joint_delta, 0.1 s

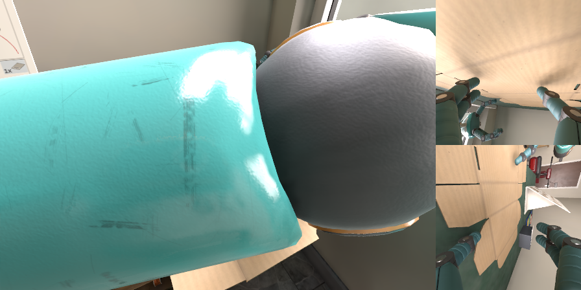R joints 45 53 -16 43 121 -91 -104, 528 -357 866, 17 89 -41, 1 42 91, 93, tips 0 -55 145, 12 55 147, -12 55 147. L joints 66 5 -80 103 10 -82 -12, 354 -204 827, 57 -42 -71, 52 85 -8, 96, tips 0 57 145, 12 -56 147, -12 -56 147. Torso joints 471. Base. Head -27 38. Camera 185 -39 1034, 70 -36 -62, -45 -89 0

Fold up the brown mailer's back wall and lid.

R507497498485497495493501t500500500i500500500m500500500 L487496484477478523507501t500500500i500500500m500500500 B500500500
